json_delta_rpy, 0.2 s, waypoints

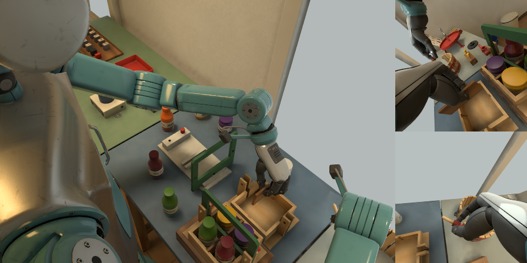R 552 -263 203, 0 42 -91, 88 -43 -19, 3, tips 16 33 124, 16 59 125, 7 45 63. L 476 -103 155, -8 -1 -100, -23 97 1, 1, tips 15 -38 124, 20 -54 125, 4 -55 125. Base. Camera 125 -383 831, 32 58 -75, 88 -47 1

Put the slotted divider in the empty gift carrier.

{"right": {"position": {"x": 0.2, "y": -0.2, "z": 0.0}, "rotation": {"roll": 0.0, "pitch": 0.0, "yaw": 0.5}, "grip": 0.00, "thumb": {"thumb_x": 0.9, "thumb_y": 9.5, "thumb_z": -2.9}, "index": {"index_x": 1.9, "index_y": -9.7, "index_z": -2.8}, "middle": {"middle_x": 0.0, "middle_y": 0.1, "middle_z": 0.0}}, "left": {"position": {"x": 0.4, "y": -0.4, "z": -43.9}, "rotation": {"roll": -0.4, "pitch": -0.1, "yaw": 0.1}, "grip": 0.00, "thumb": {"thumb_x": 1.8, "thumb_y": -13.8, "thumb_z": -5.0}, "index": {"index_x": 0.1, "index_y": 7.9, "index_z": -2.8}, "middle": {"middle_x": 0.7, "middle_y": 4.5, "middle_z": -1.9}}, "base": {"forward": -0.3, "left": 0.2, "turn_left": 0.0}}
